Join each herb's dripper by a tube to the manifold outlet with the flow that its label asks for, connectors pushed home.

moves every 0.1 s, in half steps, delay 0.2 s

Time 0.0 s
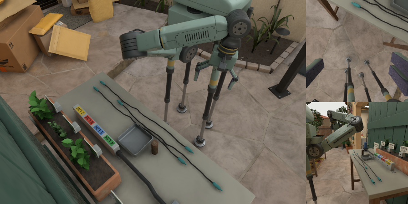C552 R558656396486599490407491534120e483627415

hold
B497503500
B490510500
B481519500
B472526500
B466532500
B464535500
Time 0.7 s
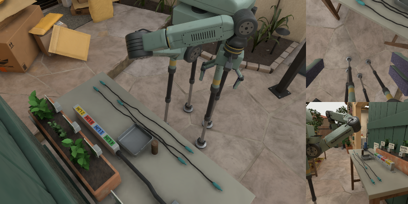C552 R566657397487599490406491534120e488627416

B466533500
B469530500
B475524500
B484515500
B493507500
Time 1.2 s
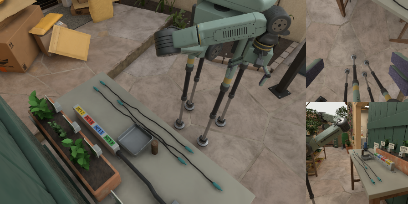C552 R592656401486599490407490534120e514627419

hold
hold
hold
hold
hold
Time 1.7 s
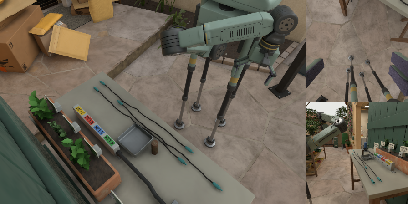C552 R595657401486599490407491534120e520627420

hold
R480506492498500501460
R460512483496502501460
R439518473489506502460e454514540
R428522466482510505460e448504563
R419526465477512508460
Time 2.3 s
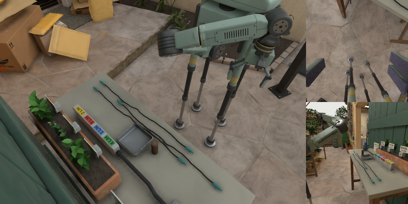C552 R590658398486598488407491536114e516629422

R413528462475512509460e447512573
R414526461475514509460e454504579
R413526462473514510462e458514571
R411528460474512512500e461528557
R413528459474514512500e465534549
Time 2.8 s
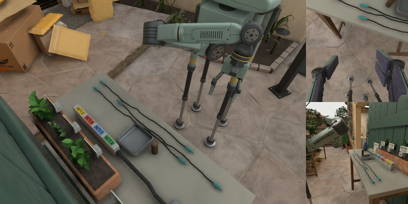C552 R566666388476592469413493548070e502632440

R413528459474514512500
R414528461476514514500
R411528460476514514500
R413528459476512514500
R413530459475514517500
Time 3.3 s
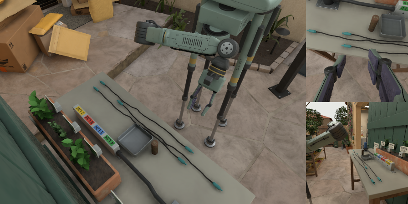C552 R542674377461579453420496560046e493640455

R418530459477514515500
R423530460478512514500
R430530462483510514500
R445526467488506510500
R457524471492504506500
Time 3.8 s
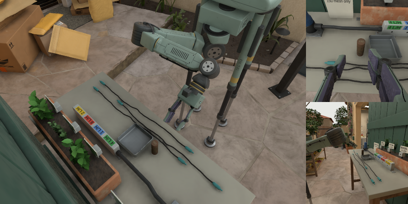C552 R519682366445562444428499570046e489647464

R476514482
hold
hold
hold
R491518489500500500496
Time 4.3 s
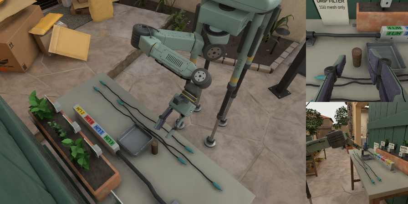C552 R511686361441557443430500572046e488651465

R481536479
R474546472
R470544469
R474534474
R478524481
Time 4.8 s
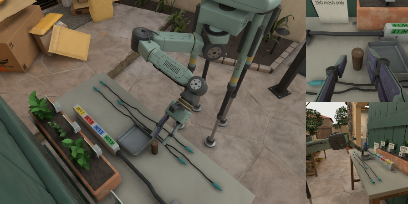C552 R507693356441557443430500572042e487654463

R489512491
hold
hold
R500500500500500500484
hold
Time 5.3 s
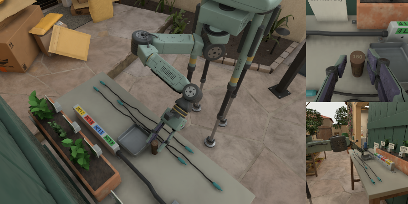C552 R503698353441557443430500572042e487658462

hold
hold
hold
hold
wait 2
R504494488
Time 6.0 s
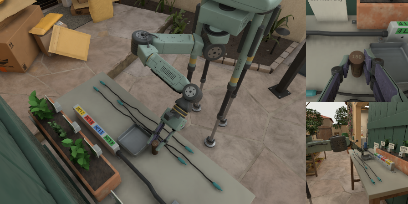C552 R503698353441557443430500572027e487658462

R508488476
R513492465
R514500460
R510506467
R507510481
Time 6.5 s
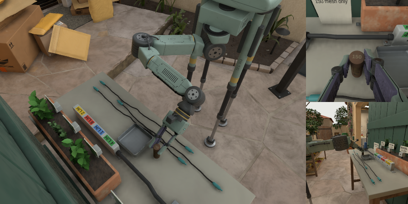C552 R505696347441557443430500572027e488657457

R503506493
R499502498
hold
hold
R500500500500500500517
hold
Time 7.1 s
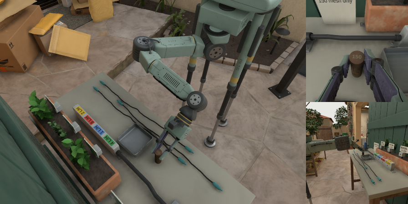C552 R506698343441557443430500572027e489658451

hold
hold
hold
hold
R501498502
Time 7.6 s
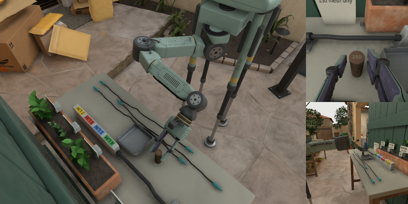C552 R506698343441557443430500572045e489658451

R507490507
R514476517
R518464531
R513456544500500500474
R486466559
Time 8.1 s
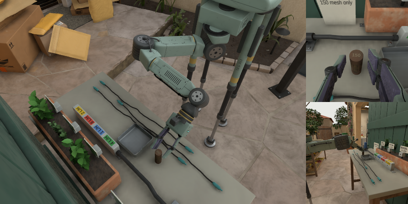C552 R508694346441557443430500572044e489657452

R455480570
R434494570e488504609
R425504564e493512610
R419512558e500518605
R417516552
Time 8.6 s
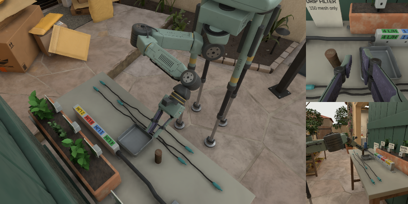C552 R499688363441557443430500572018e487654471

R420518546
R428522536
R442528524
R457530514
R477520505
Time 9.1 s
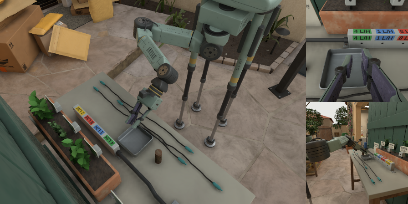C552 R478693375441557443430500572018e488661496

hold
hold
hold
R493510493
R487524487
R486534486e496514493
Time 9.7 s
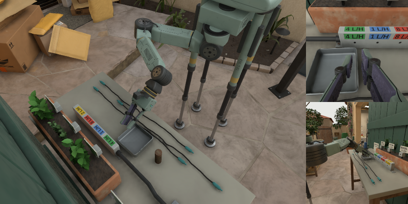C552 R473697377441557443430500572018e488665500

R487534487
R491530489
R494522494
R501514494
R506504491
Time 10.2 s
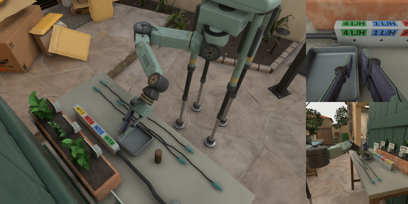C552 R470704373441557443430500572018e487669497

R511500488
R513500487
R514500486
R516500485
R518500483
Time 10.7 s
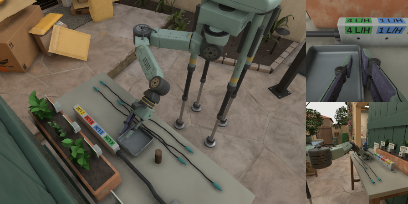C552 R472706371441557443430500572018e487670494

R517500482
R517498482
R516500485
R513500487
R511500488
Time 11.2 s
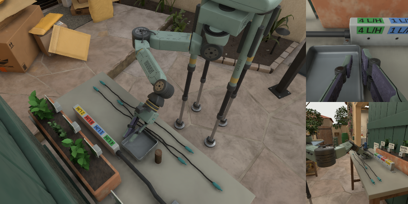C552 R476706366441557443430500572018e486670488

Re500490493
hold
hold
hold
hold
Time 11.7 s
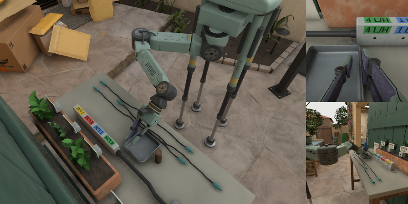C552 R478706364441557443430500572018e485669484

hold
hold
hold
hold
R500500500500500500516
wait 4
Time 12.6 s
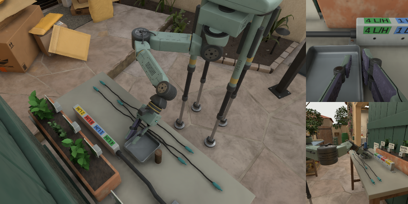C552 R478706364441557443430500572025e485669485

hold
R501492502
R503478505
R513464508501494502500
R522452512504484502500
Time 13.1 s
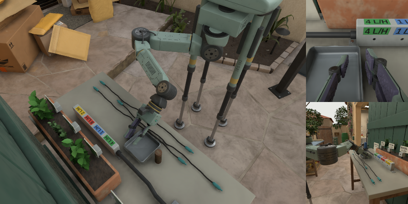C552 R478705364441557443430500572034e485669485

R528452510506476501500
R535464506507470503500
R538478504505468504500
R538486504505466504500
R540490502506464506500e510480534
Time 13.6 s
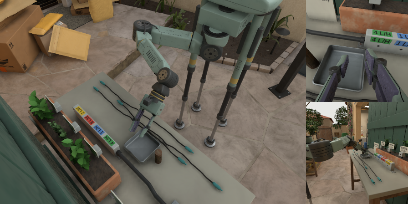C552 R486694366452559435418495556034e487662491

R542492501506464506500e510480527
R542494501506466506500
R542496501504466507500
R542496501504466507500
R542498501504466507500
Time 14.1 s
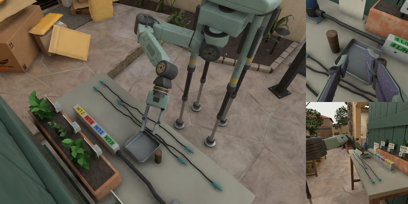C552 R497692367472561425404488526034e489658499

R542498499503466505500
R540500500503466505500
R540502500503466508500
R542502499503464508500
R544502497503464508500
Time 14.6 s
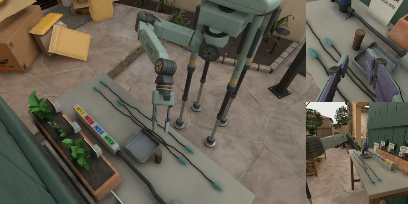C552 R509691367493562422402481494034e491657502

R541502497500466507500
R543504496500466507500
R541506497500466507500
R543506496500464507500
R540506495498466508500
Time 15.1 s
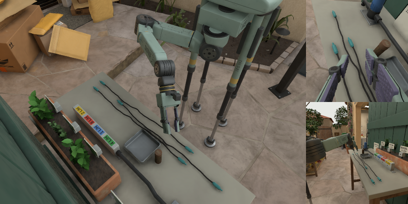C552 R521692366514563424411474462034e490660501

R541510492498466508500
R544514490498464508500
R539522486498470508500
R534534482499478506500
R523530485499486503500
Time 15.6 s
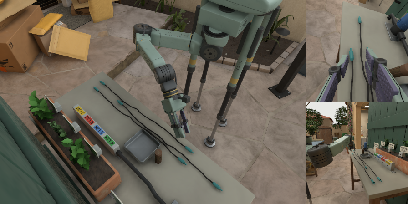C552 R532695364533564431430467436034e487668494

R510514493
hold
hold
hold
R502514492500500500492
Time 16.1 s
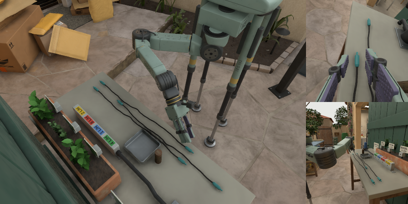C552 R536699362538564433436466431034e486672488

R503526483500500500487
R502534482499502498500
R500532486
R498526489
R497520492
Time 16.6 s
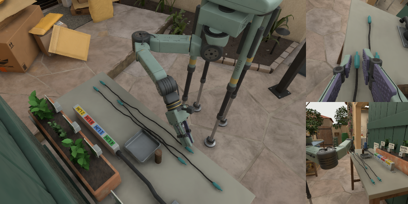C552 R537705359538564433436466431021e485674486

R497514495
R499508498
R500504500
hold
R500504500501500502479
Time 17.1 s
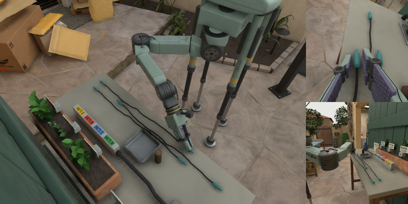C552 R536709357538564433436466432021e485677484

hold
hold
hold
R500502500
hold
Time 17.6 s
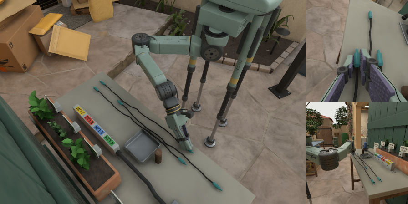C552 R536709357537564433436465432012e485676484

hold
hold
hold
hold
R498484501
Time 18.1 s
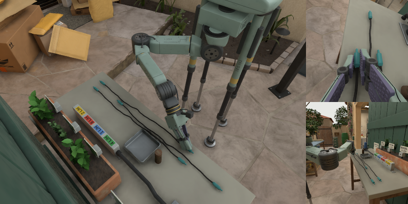C552 R536709357537564433436465432011e485676484

R495464503502502499500
R486444504500510500500
R479434504498520501500
R473434503497530502500
R469440504497534502500
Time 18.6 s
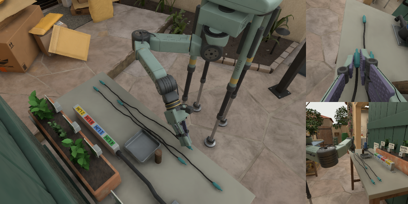C552 R534700358533564431432466435011e485672485

R464444504498536504500
R459448503498536504500
R456450503498536504500
R452452503498538504500
R448458501498538504500
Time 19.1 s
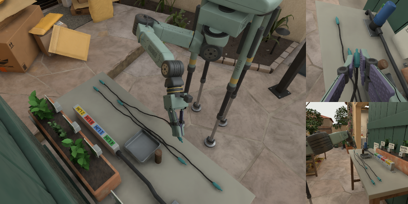C552 R524684359507563423416462461011e488653491

R447462499499536503500e510466493
R442464500501538504500e502484484
R441468501499538506500e496500476
R440474499499536506500e494506473
R436476497501538504500e499492469
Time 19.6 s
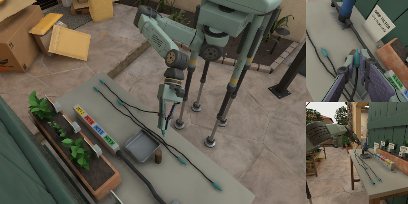C552 R509673359478562425409459493011e492643490

R436482497501538504500e497496463
R437486496501536504500e495502460
R433494494501538504500
R432500492502538503500e500496452
R436504490503536505500e495512446
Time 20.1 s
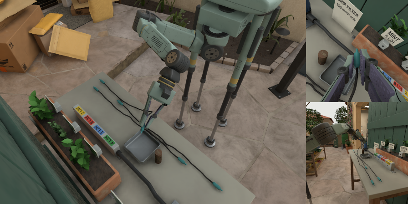C552 R491668358451561438414456525011e490643482

R436510487503536505500e499506441
R439516483502538503500
R442522481501538504500
R444530477502532506500
R446536473502526503500
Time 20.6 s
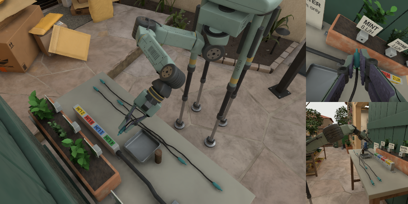C552 R474670355430560460429452552011e491643467

R456536474
R470532477500504500500
R487520487
R498508497
hold
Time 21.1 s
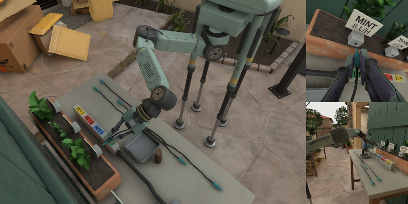C552 R462679348424559473440450562011e492646454

R500500500
hold
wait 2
R502500499
hold
hold
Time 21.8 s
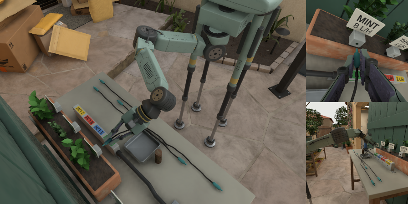C552 R462679348424559473439450562011e492647454

hold
R494498494
R486498490
R486500490501502502500
R489500491
R490498488
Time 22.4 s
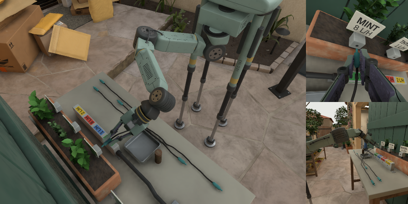C552 R461679347424559473439450562011e492647452

R488500486
R487500487
R486502490498498501510
R489502491498498501507
hold
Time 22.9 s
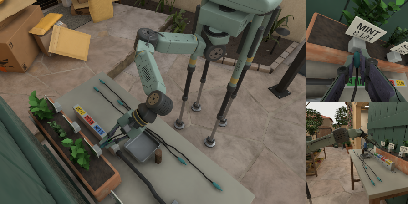C552 R459679344424559475440450562011e493647449

hold
R503500505497498502500
R508506516491492508500
R515512526486488514500
R517514529485486517500
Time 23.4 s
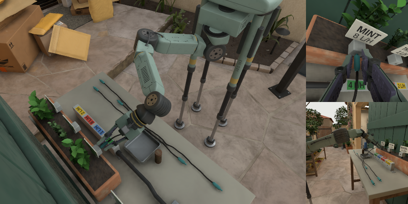C552 R458679343423558473440450562018e492648450

R517514525485484517500
R510510515489490509500
hold
hold
R500500500500500500482
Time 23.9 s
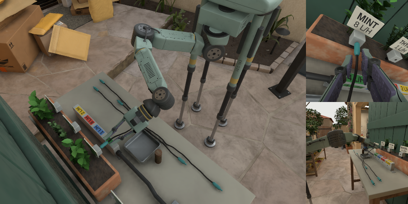C552 R461682350421543457439450562018e489651464

R500500500
hold
hold
hold
hold
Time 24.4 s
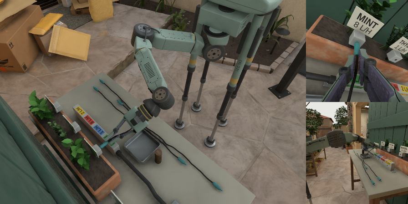C552 R461682350421543457439450562005e488651464

hold
hold
R499500498
R490500492
R481502486
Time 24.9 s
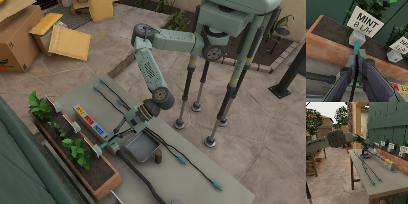C552 R461682350421543457439450562004e488651464

R472504483
R463506481
R466506482
R473504484
R488502493
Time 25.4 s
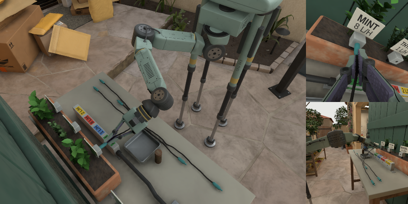C552 R460682349421544457439450561004e489651463

R502502503
R505500504
R502500503
hold
hold
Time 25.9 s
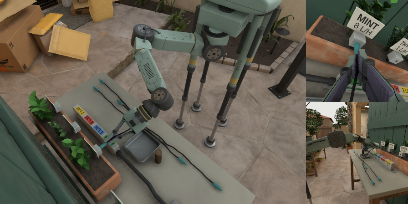C552 R460682349421543457439450562004e488651463

hold
R501500502500500500514
hold
hold
hold
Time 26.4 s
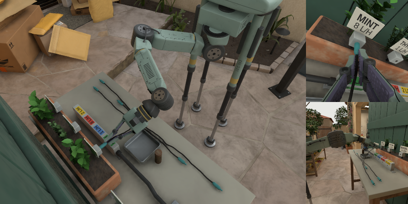C552 R461682349421543457439450562007e488651463

R503498501
R511486502
R520476508500502500500
R523470531502508499500
R517470556501516497516
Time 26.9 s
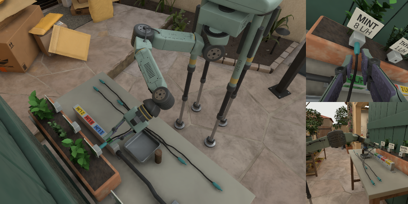C552 R462681350421543457439450562018e489650464

R502482568499526496500
R488496573501534494500
R482504571500538493500
R479508574498538494500
R477510575498538494500
